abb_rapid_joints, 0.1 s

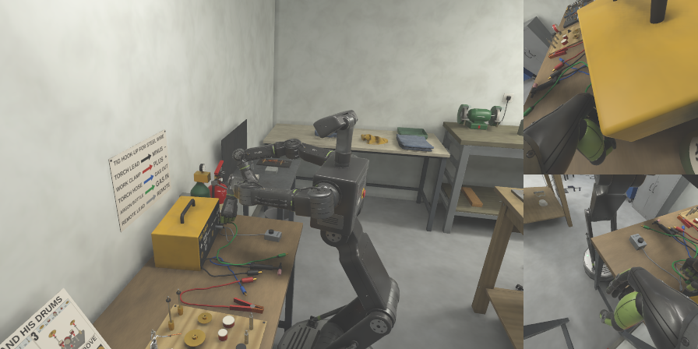R joints 93 20 -109 44 -61 105 74, 525 -244 117, -5 -42 -91, -72 64 -26, 32, tips 15 23 124, 21 70 125, 4 70 126, -13 71 122, -27 72 109. L joints 82 -4 -100 48 -108 102 -9, 571 49 47, 29 -6 -96, 38 -91 17, 0, tips 13 -37 104, 18 -58 110, 7 -46 62, -10 -44 56, -23 -42 51. Torso joints 457. Base. Camera -262 1365 947, 39 -84 -38, -90 -43 1
T_ROB_R: MoveAbsJ [93.2,20.0,-109.4,44.4,-61.2,104.5,73.8], vmax, fine, tool0;
T_ROB_R: g_MoveTo 31.7;
T_ROB_R: Set_thumb [15.3,23.4,124.4];
T_ROB_R: Set_index [20.7,70.0,125.2];
T_ROB_R: Set_middle [3.8,70.1,125.5];
T_ROB_R: Set_ring [-12.7,70.6,121.7];
T_ROB_R: Set_little [-27.3,72.5,109.4];
T_ROB_L: MoveAbsJ [82.3,-4.0,-99.8,48.1,-107.6,102.0,-8.7], vmax, fine, tool0;
T_ROB_L: g_MoveTo 0.1;
T_ROB_L: Set_thumb [13.4,-36.5,103.9];
T_ROB_L: Set_index [18.2,-57.7,109.8];
T_ROB_L: Set_middle [6.5,-45.6,62.1];
T_ROB_L: Set_ring [-10.1,-43.6,55.8];
T_ROB_L: Set_little [-22.6,-42.4,50.7];
Set_torso [456.6];
Set_base [0.0,0.0,0.0];

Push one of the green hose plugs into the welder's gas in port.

T_ROB_R: MoveAbsJ [93.1,19.6,-109.4,43.6,-61.2,104.7,73.4], vmax, fine, tool0;
T_ROB_R: Set_thumb [15.3,22.9,124.4];
T_ROB_R: Set_ring [-12.7,70.6,121.1];
T_ROB_R: Set_little [-27.3,72.1,109.4];
T_ROB_L: MoveAbsJ [82.3,-4.5,-99.9,45.6,-108.1,101.3,-10.4], vmax, fine, tool0;
T_ROB_L: g_MoveTo 0.0;
T_ROB_L: Set_thumb [20.1,-54.7,91.9];
T_ROB_L: Set_index [24.5,-29.5,87.9];
T_ROB_L: Set_middle [6.6,-45.6,62.2];
T_ROB_L: Set_ring [-10.2,-43.7,55.8];
T_ROB_L: Set_little [-22.3,-42.4,50.7];
Set_base [0.0,0.1,0.0];
